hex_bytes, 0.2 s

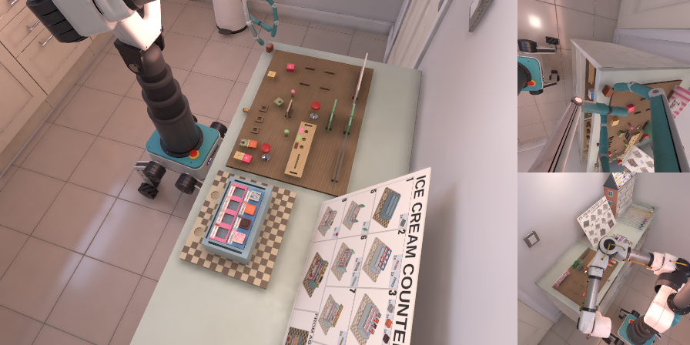R -9 717 890, 33 89 -32, 65 -46 -60, 54, tips 0 42 167, 25 14 199, -25 14 199. Base. Camera 1615, -3 88 48, 100 4 0

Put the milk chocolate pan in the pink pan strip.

7FC8017FF800800800B1B800800800800800800800800800800800800
